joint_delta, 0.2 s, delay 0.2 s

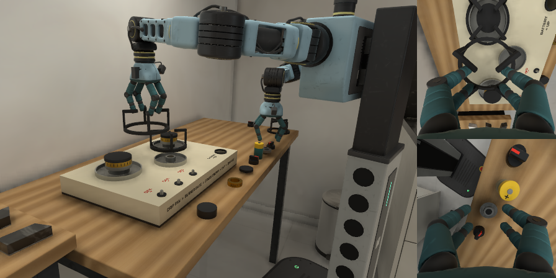R joints 71 8 -98 118 68 -90 73, 246 49 73, 0 0 -100, 79 62 0, 51, tips 18 -33 131, 19 34 131, -19 34 131, -19 -33 131. L joints 96 88 -91 99 91 -94 24, 412 484 202, 0 -1 -100, -97 -24 0, 46, tips 18 31 130, 19 -32 131, -19 -31 131, -19 31 131. Torso joints 711. Base. Camera -300 988 361, 65 -71 -28, -73 -68 3

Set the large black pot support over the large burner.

R500501500500500500500501t500500500i500500500m500500500r500500500 L475580513395483509321485t501483496i499528491m499528491r499473491 B500500500
